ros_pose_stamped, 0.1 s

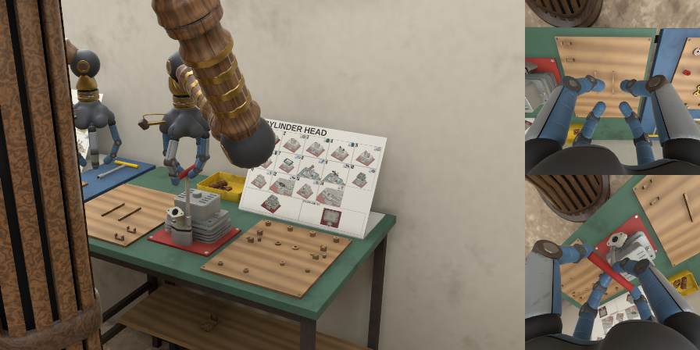R 417 204 216, -1 0 -100, 89 46 -1, 103, tips 0 -61 178, 14 0 178, 0 61 178, -13 0 178. L 309 525 189, 0 0 -100, -91 42 0, 46, tips 0 33 179, 33 0 179, 0 -33 179, -33 0 179. Base. Camera -441 -1088 807, 61 70 -36, 75 -66 0
right_pose: {position: {x: 0.4166, y: 0.2044, z: 0.2165}, orientation: {x: -0.521, y: -0.854, z: 0.001, w: 0.005}}
right_gripper: {position: 0.1029}
right_thumb: {thumb_x: 0.0000, thumb_y: -0.0610, thumb_z: 0.1779}
right_index: {index_x: 0.0145, index_y: -0.0004, index_z: 0.1777}
right_middle: {middle_x: 0.0001, middle_y: 0.0615, middle_z: 0.1778}
right_ring: {ring_x: -0.0129, ring_y: -0.0001, ring_z: 0.1780}
left_pose: {position: {x: 0.3086, y: 0.5247, z: 0.1890}, orientation: {x: 0.540, y: -0.842, z: 0.000, w: 0.002}}
left_gripper: {position: 0.0460}
left_thumb: {thumb_x: 0.0000, thumb_y: 0.0329, thumb_z: 0.1788}
left_index: {index_x: 0.0327, index_y: 0.0002, index_z: 0.1789}
left_middle: {middle_x: 0.0001, middle_y: -0.0327, middle_z: 0.1786}
left_ring: {ring_x: -0.0327, ring_y: -0.0001, ring_z: 0.1790}
base: {forward: 0.0000, left: 0.0000, turn_left: 0.000}

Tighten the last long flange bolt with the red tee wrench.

right_pose: {position: {x: 0.4158, y: 0.2033, z: 0.2157}, orientation: {x: -0.703, y: -0.711, z: 0.002, w: 0.001}}
right_gripper: {position: 0.0882}
right_thumb: {thumb_x: 0.0010, thumb_y: -0.0310, thumb_z: 0.1689}
right_index: {index_x: -0.0204, index_y: -0.0005, index_z: 0.1518}
right_middle: {middle_x: 0.0008, middle_y: 0.0204, middle_z: 0.1648}
right_ring: {ring_x: 0.0182, ring_y: -0.0002, ring_z: 0.1549}
left_pose: {position: {x: 0.3085, y: 0.5247, z: 0.1890}, orientation: {x: 0.540, y: -0.842, z: 0.000, w: 0.002}}
left_gripper: {position: 0.0463}
left_index: {index_x: 0.0332, index_y: 0.0001, index_z: 0.1789}
left_middle: {middle_x: 0.0001, middle_y: -0.0330, middle_z: 0.1787}
left_ring: {ring_x: -0.0331, ring_y: -0.0002, ring_z: 0.1791}
base: {forward: -0.0001, left: -0.0001, turn_left: 0.000}
